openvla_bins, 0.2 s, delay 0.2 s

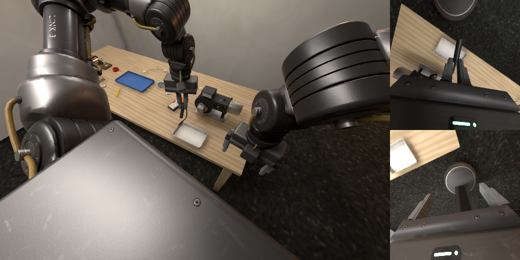R 145 86 389, 0 57 82, 80 49 -34, 110. L -48 -99 527, -1 65 76, -99 -11 8, 11. Camera 713, 0 -57 -82

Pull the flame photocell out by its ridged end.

128 128 128 128 128 128 255 128 128 128 129 129 127 1
